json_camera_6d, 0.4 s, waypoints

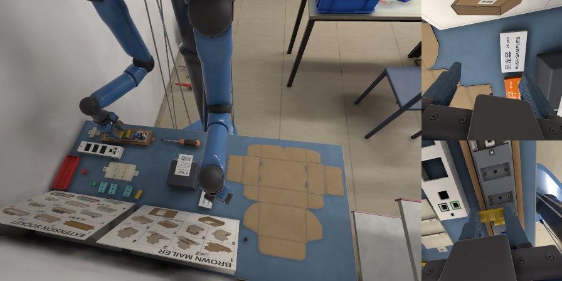R -454 -36 1022, 11 44 89, 19 -89 42, 39. L 23 209 806, 10 44 89, -86 -41 30, 94. Base. Camera 921, -10 -44 -89
{"right": {"position": [-0.454, -0.036, 1.022], "rotation": [-0.976, -0.122, 0.182, 0.189, -0.887, 0.421], "gripper": 0.039}, "left": {"position": [0.023, 0.209, 0.806], "rotation": [-0.496, 0.800, -0.337, -0.862, -0.409, 0.299], "gripper": 0.094}, "base": [0.000, 0.000, 0.000]}

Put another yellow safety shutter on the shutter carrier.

{"right": {"position": [-0.467, -0.051, 1.035], "rotation": [-0.981, -0.102, 0.164, 0.162, -0.894, 0.417], "gripper": 0.034}, "left": {"position": [0.023, 0.209, 0.806], "rotation": [-0.496, 0.800, -0.337, -0.862, -0.409, 0.299], "gripper": 0.094}, "base": [0.000, 0.000, 0.000]}
